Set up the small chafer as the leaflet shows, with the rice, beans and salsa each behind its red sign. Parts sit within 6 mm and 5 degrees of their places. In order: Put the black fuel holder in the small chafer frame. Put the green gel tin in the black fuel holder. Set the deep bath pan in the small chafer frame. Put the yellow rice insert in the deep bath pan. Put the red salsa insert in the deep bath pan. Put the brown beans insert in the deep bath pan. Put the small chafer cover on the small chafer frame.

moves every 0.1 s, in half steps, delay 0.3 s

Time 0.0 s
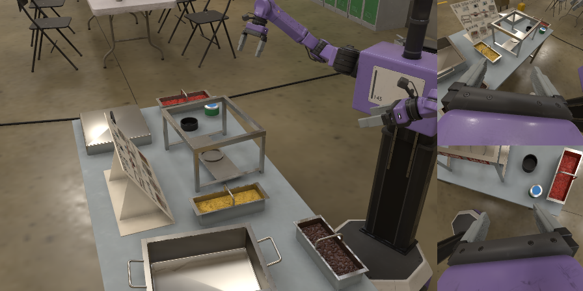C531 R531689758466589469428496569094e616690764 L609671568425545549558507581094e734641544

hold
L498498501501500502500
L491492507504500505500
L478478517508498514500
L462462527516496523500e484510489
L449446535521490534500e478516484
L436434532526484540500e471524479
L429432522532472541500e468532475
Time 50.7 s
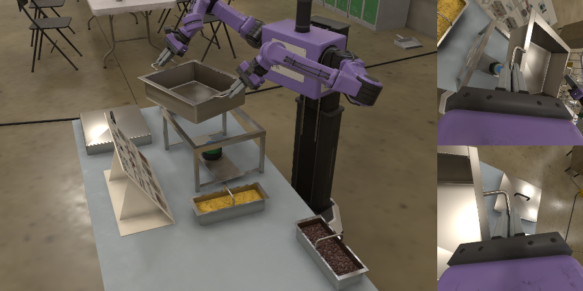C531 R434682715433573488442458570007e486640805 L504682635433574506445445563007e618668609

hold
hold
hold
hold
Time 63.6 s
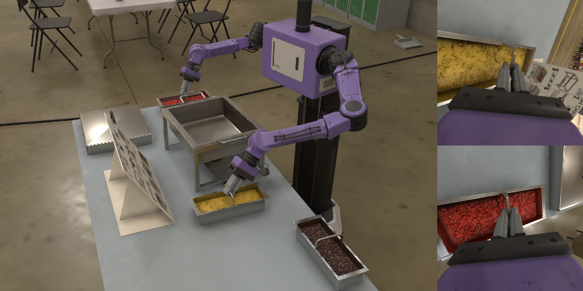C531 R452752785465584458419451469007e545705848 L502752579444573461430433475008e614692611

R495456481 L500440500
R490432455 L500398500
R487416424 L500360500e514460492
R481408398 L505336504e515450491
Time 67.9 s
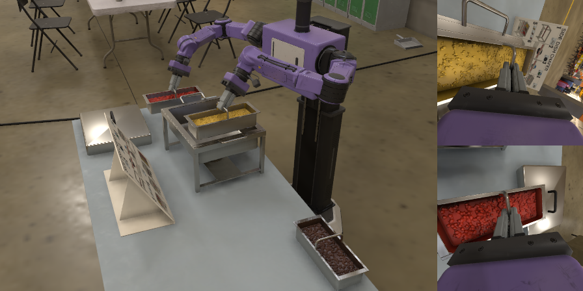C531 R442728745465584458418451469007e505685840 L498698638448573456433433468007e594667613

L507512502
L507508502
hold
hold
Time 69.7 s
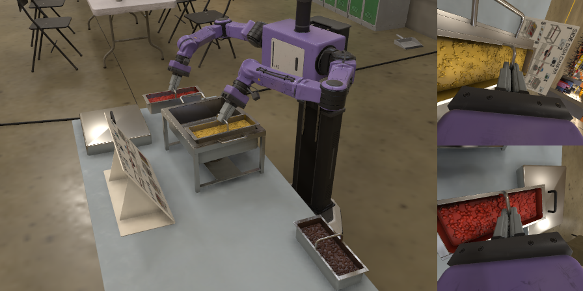C531 R442728745465584458418451469007e505685840 L498713638448573456433433468007e594674613

hold
hold
hold
R504474502 L504502502499500498528
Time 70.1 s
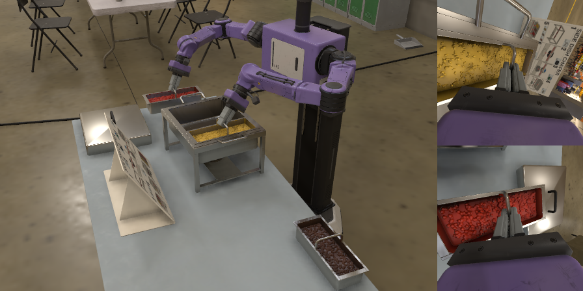C531 R442728745465584458418451469007e505685840 L498715638448573456433433468007e594675613

R507450499
R512414496 L507500502
R521384488498498501500 L507498502
R533364474 L512488506
R548354460 L523478510
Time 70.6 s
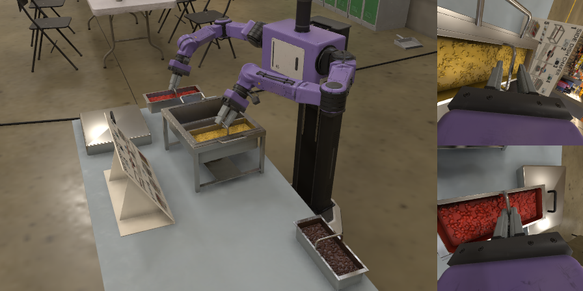C531 R442726746466584458418451469007e505684840 L498715639448573456433433468035e594675613

R559360442498496501500 L541462506495504496500
R568370424 L559452495489508493500
R572386406500494503500 L578450473482516484500
R574402389 L592456452476522478500
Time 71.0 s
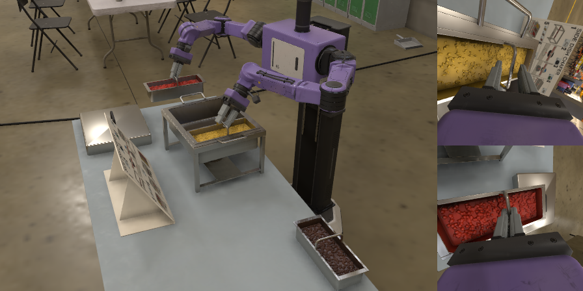C531 R447707742466584458418452469007e501678838 L499714639449573456432433468035e595674613

R574422377 L595466436471526472500
R574440367500496503500 L595476426469528471500
R572460361500494503500 L591484422470530468500
R569476355 L590492414470530465500
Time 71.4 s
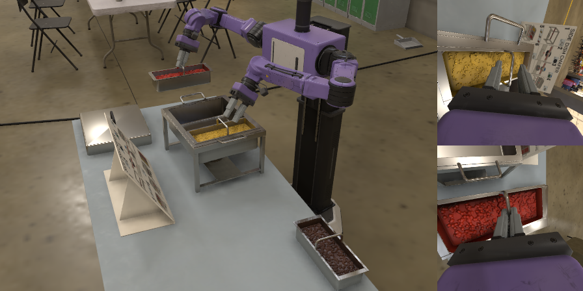C531 R456691729467584457419451467007e494661830 L510707636450573453426436480035e606668610

R568498356500494503500 L587498407470530465500
R566516360498494501500 L589506400470528465500
R559536378 L589514393473528465500
R551550402500494500500 L588520388473528465500
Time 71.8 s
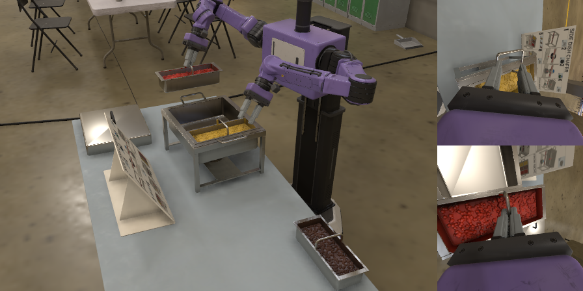C531 R466686708467584457420451466007e489644813 L523705624455573449415448501035e622667609

R535554437 L586528385475530464500
R521550466 L583532382475530464500
R510532487 L582538378475530464500
R506516498 L581544376475530461500
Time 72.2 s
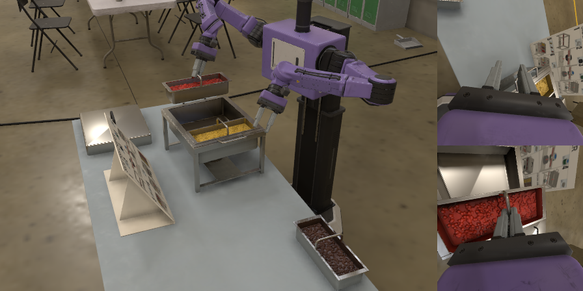C531 R475692690468584456421451464007e485639797 L536707608460573445408465521035e639670612

L580548375475530461500
L577550371478530462500
L576554373478528462500
L571554374479528460500
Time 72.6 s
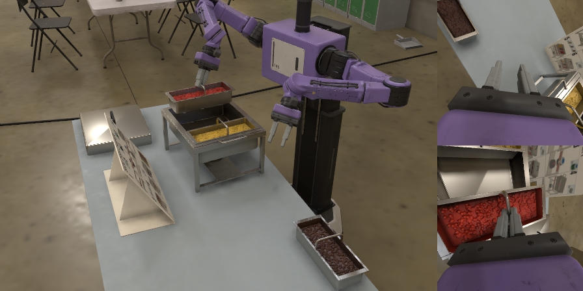C531 R477698687469584456421451463007e484639794 L548713591465573442409487538035e652674617

R501494502 L568556376479528460500
L565556378481530459500
L562554384481530459500
L560552388484530459500
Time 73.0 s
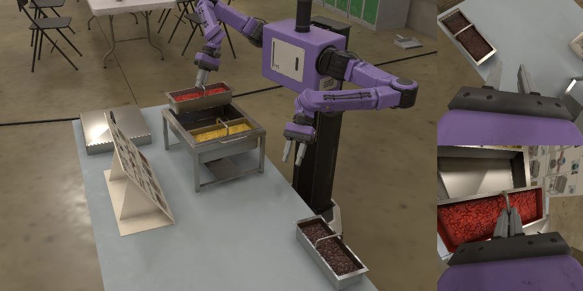C531 R477698687469584456421451463007e484639794 L557720574470573439414507550035e657676620

L556550393484530459500
L553548398485530458500
L549544404485530458500
L544540410485530458500
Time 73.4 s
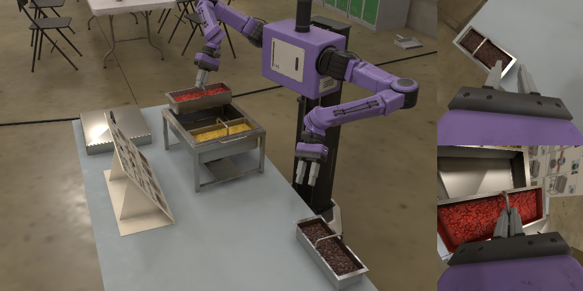C531 R477698687469584456421451463007e484639794 L566728556476573436426529561035e658677620

L542536414488530459500
L541534420488528459500
L538530425491526462500
L532528434493522468500
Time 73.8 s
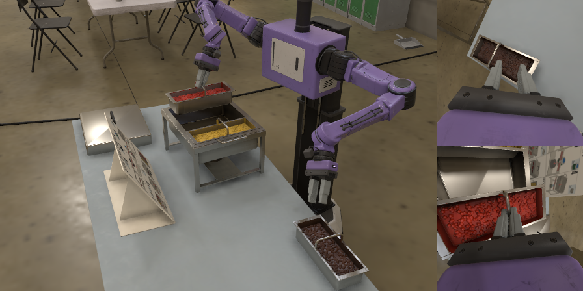C531 R477698687469584456421451463007e484639794 L575736540482573434447550569035e654677618

L523526444494516476500
L514524456496510485500
L508516471497506492500
hold
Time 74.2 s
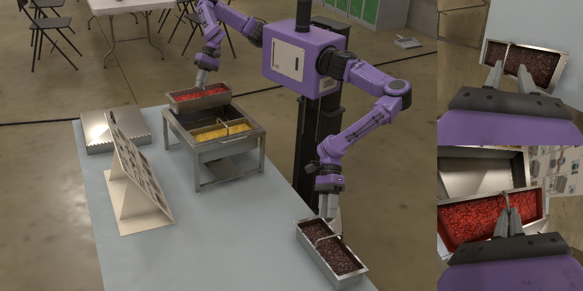C531 R477698687469584456421451463007e484639794 L580741528488573433467561572035e649676616

L502502496
hold
hold
hold
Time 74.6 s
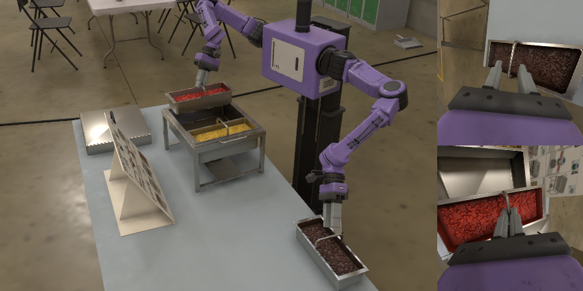C531 R477698687469584456421451463007e484639794 L581744524489573432473563572035e647676614

hold
L500500500
R501494502
hold
L500500500
hold
R502492503
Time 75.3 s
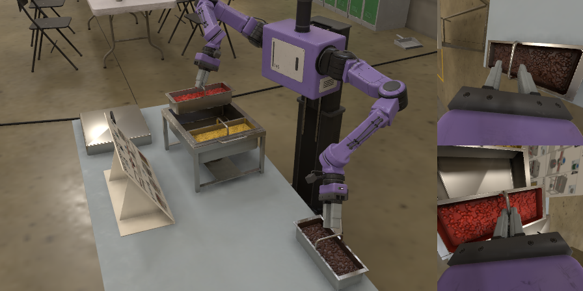C531 R477698687469584456421451463007e484639794 L581744524489573432473564572035e646676614

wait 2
R502496503
R501500502498502501500
R501508502
R502514503
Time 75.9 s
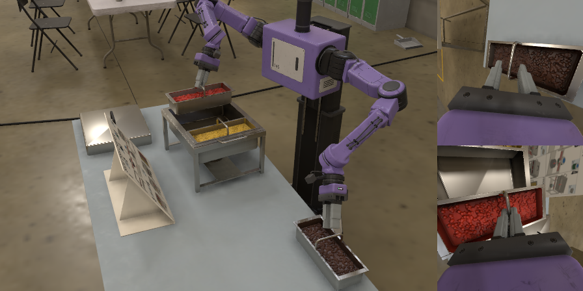C531 R476698687469584456421451463007e484639794 L581744524489573432473564572035e646676614

R504516502500500500500
R504516502
R503510500
R502508503
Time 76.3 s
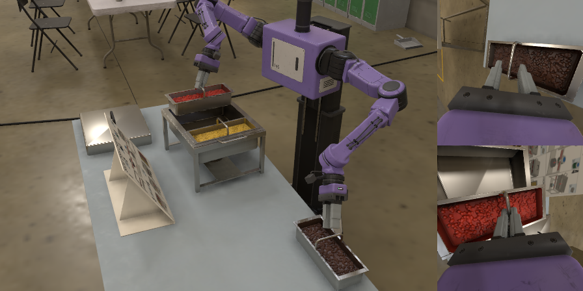C531 R476700687468584456421451464007e484640794 L581744524489573432473564572035e646676614

hold
R502498503
hold
hold
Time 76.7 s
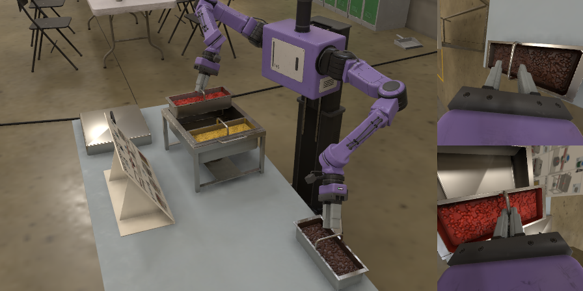C531 R476703687468584456421451463007e483641793 L581744524489573432473564572035e646676614

R504496502
R503500500500500500500
R504506502
R502514503
R502524503
